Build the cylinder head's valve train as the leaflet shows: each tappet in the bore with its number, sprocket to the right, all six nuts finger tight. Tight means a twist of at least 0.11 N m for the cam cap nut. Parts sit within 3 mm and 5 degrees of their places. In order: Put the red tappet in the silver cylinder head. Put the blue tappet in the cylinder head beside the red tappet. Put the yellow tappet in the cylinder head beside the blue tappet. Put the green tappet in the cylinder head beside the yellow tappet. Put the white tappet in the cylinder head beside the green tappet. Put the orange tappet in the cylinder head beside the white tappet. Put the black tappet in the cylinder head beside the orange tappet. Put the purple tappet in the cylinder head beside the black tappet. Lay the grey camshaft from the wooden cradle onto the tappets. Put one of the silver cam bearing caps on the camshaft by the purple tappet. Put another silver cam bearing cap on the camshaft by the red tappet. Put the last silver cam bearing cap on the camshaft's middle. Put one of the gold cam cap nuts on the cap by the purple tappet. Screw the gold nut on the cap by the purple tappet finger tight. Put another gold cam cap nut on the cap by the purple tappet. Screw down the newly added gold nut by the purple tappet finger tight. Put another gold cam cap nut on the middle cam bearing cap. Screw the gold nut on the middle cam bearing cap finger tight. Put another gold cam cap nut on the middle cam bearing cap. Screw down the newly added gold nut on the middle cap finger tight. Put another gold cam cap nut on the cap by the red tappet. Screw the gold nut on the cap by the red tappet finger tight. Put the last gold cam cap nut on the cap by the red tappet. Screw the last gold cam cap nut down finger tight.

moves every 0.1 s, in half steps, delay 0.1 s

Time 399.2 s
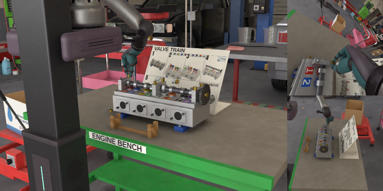C515 R484578634499600500451500587001t514534624i516558625m506544566r490541558l479541553e439465613

R499496497501640498500
R499496497501640498500t504515495m500501499r499501499l500501499e404464450
R501498498501640498500
R501498498501640498500
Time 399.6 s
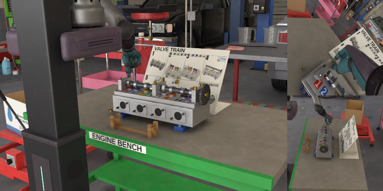C515 R484578634500600500529500596002t514534624i516558625m506544564r490541557l478541551e427457606

R499498497500640500500r500502499
R496498498500634500500
R496498498498624499500e438532476
R496498500498604499500
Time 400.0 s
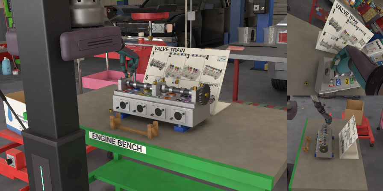C515 R484578634499600501589500546002t516534624i516558625m506545563r490543556l478542551e413456599

R497496501498580499500
R498496499498550499500
hold
hold
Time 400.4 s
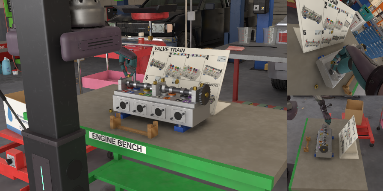C515 R484578634500600500600500497002t515535624i516558625m506545563r490543556l478542551e408460598

hold
hold
hold
hold
R499498497500528500500t504522491i503480491r500500501
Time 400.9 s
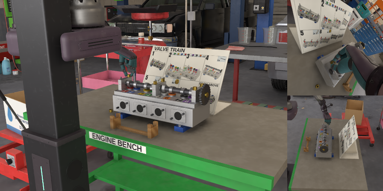C515 R484578634500600500600500493002t515535624i516559625m506545563r490543556l478542551e408461598

R500498496501558498500t505530486i505472486
R500498496501580498500t505531486i506471486
R499498497500588500500i506471486
R499498497500584500500i506471485r500500499
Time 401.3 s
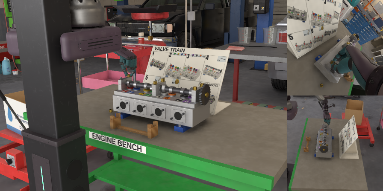C515 R484578634501600500593499464001t515536624i516558625m506545563r490543557l478542551e408464600

R499498497499578502500
R497498496499568502500
R497498496499560502500t509531485
R497498496500550500500
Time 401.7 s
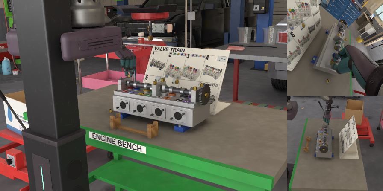C515 R484578634501600500569499427000t512536624i516558625m506545563r490543556l478542551e414469605

R497498496502542501500
R497498496502534501500
R497498496501530503500
R497498496499524502500
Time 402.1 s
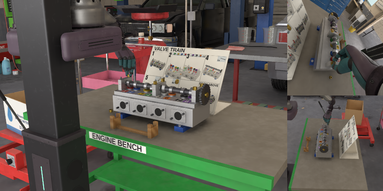C515 R484578634501600500549500413000t511536624i516558625m506545563r490543556l478542551e418471608

R497498496499522502500t512531485
R496498496500516500500
R496498496502514501500
R496498496502512501500
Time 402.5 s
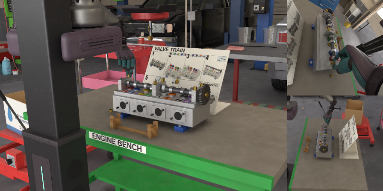C515 R484578634501600500539499408000t511536624i516558625m506545563r490543556l478542551e421472609

R497498496501512503500t514531485i505472486
R497498496499510502500
R496498498499508502500
R497498496500508500500t515531485
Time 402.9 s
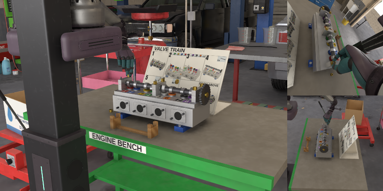C515 R484578634500600500533500406000t511536624i517558625m506545563r490543556l478542551e423472610

hold
R497498496502506501500
R497498496502506501500t516532485
R497498496502506501500
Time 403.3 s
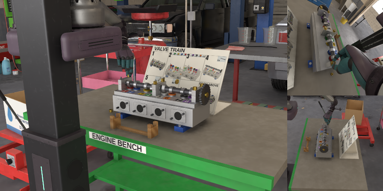C515 R484578634501600500530499404000t511536624i517558625m506545563r490543556l478542551e424472610

R497498496500506500500
Rt517532484
hold
hold
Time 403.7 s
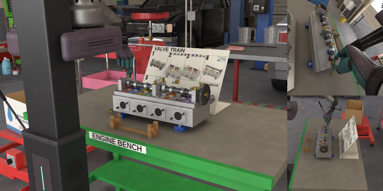C515 R484578634501600499527499404001t512536624i517558625m506545563r490543556l478542551e424472611

R497496496t513525490i503478491
Rt504509498i500492498
Rt500499500i501501500
R505496498502500501500t497496500i501503500
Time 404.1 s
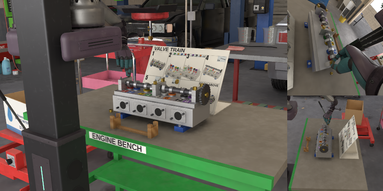C515 R483578634500600499526499404001t515536624i516559626m506545563r490543556l478542551e424472611

Rt497494499i501505499
Rt500489500i499509500m500498503r500498504l500498503
Rt502492500i499509500m500497505r500499504l501497505
Rt503495500i499504500m500499509r500498507l500499503
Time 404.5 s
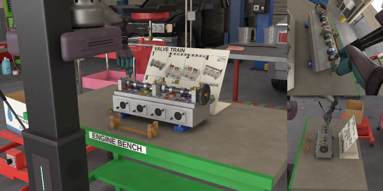C515 R484578634500600500526500404012t512528624i516566625m507544565r490542558l478541552e425472611

R499490497t502494500i499505500m500500506r500500504l501499505
R499472497m500501506r500500503
R497456496500492500500m500500502r500500502l501499504
R496448496498474504500m500501502r500500502l500500502
